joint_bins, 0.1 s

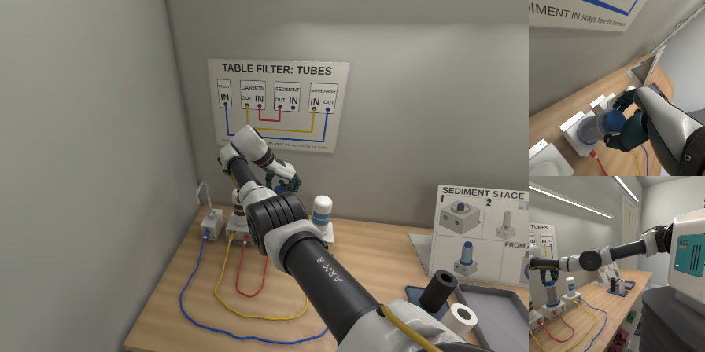R joints 69 14 23 -32 -99 98, 575 -488 231, 0 0 -100, -43 -90 0, 52, tips 15 13 124, 24 80 125, 7 80 125, -10 40 66, -21 39 60. Torso joints 422. Base. Head -36 33. Camera 68 -56 725, 68 -49 -55, -58 -81 0

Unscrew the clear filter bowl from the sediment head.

128 128 128 128 128 128 81 128 130 128 128 126 128 128 126 128 128 128 128 128 128 128 128 128 128 128 128 128
